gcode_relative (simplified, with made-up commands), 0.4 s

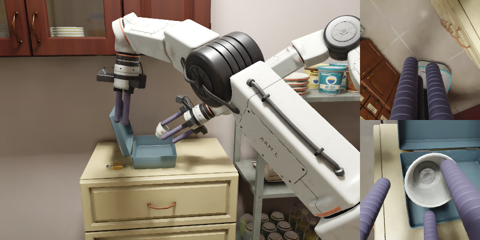R 791 -98 133, 74 40 -55, 66 -26 70, 72. L 756 133 244, 9 11 -99, 37 -93 -7, 14. Camera 94 669 475, 62 -74 -27, -77 -64 -1

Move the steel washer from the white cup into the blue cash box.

T1 G91 G1 X5.8 Y58.8 Z9.1 A-0.9 B-11.0 C11.5 S68.0
